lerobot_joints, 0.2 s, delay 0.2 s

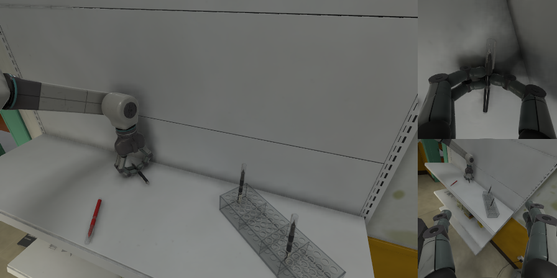R joints 72 47 -27 124 112 -67 64, 471 -58 369, 14 93 -35, 95 -2 32, 126, tips 0 -75 146, 12 74 147, -12 74 147. L joints 8 117 -45 75 -48 62 -23, 357 754 1, 2 1 -100, 96 27 3, 5, tips 0 12 128, 12 -10 130, -12 -10 129. Torso joints 285. Camera 335 80 523, 33 78 -53, 92 -39 0
{"right_j1.pos": 72.1, "right_j2.pos": 47.4, "right_j3.pos": -26.7, "right_j4.pos": 123.8, "right_j5.pos": 112.1, "right_j6.pos": -67.0, "right_j7.pos": 64.1, "right_grip.pos": 100, "right_thumb_x.pos": 0.0, "right_thumb_y.pos": -74.9, "right_thumb_z.pos": 145.6, "right_index_x.pos": 11.5, "right_index_y.pos": 73.6, "right_index_z.pos": 146.7, "right_middle_x.pos": -11.5, "right_middle_y.pos": 73.6, "right_middle_z.pos": 146.7, "left_j1.pos": 8.3, "left_j2.pos": 117.1, "left_j3.pos": -45.5, "left_j4.pos": 74.6, "left_j5.pos": -47.9, "left_j6.pos": 61.5, "left_j7.pos": -22.6, "left_grip.pos": 4, "left_thumb_x.pos": 0.0, "left_thumb_y.pos": 12.1, "left_thumb_z.pos": 128.0, "left_index_x.pos": 11.5, "left_index_y.pos": -10.0, "left_index_z.pos": 129.5, "left_middle_x.pos": -11.5, "left_middle_y.pos": -9.9, "left_middle_z.pos": 129.3, "t1.pos": 284.6}

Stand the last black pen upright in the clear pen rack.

{"right_j1.pos": 72.0, "right_j2.pos": 47.5, "right_j3.pos": -26.5, "right_j4.pos": 124.0, "right_j5.pos": 112.3, "right_j6.pos": -67.0, "right_j7.pos": 64.0, "right_grip.pos": 100, "right_thumb_x.pos": 0.0, "right_thumb_y.pos": -74.9, "right_thumb_z.pos": 145.6, "right_index_x.pos": 11.5, "right_index_y.pos": 73.6, "right_index_z.pos": 146.8, "right_middle_x.pos": -11.5, "right_middle_y.pos": 73.6, "right_middle_z.pos": 146.8, "left_j1.pos": 14.1, "left_j2.pos": 121.9, "left_j3.pos": -49.2, "left_j4.pos": 79.3, "left_j5.pos": -47.8, "left_j6.pos": 58.5, "left_j7.pos": -21.7, "left_grip.pos": 0, "left_thumb_x.pos": 0.0, "left_thumb_y.pos": 4.6, "left_thumb_z.pos": 123.5, "left_index_x.pos": 11.5, "left_index_y.pos": -3.0, "left_index_z.pos": 126.5, "left_middle_x.pos": -11.5, "left_middle_y.pos": -3.0, "left_middle_z.pos": 126.1, "t1.pos": 284.6}
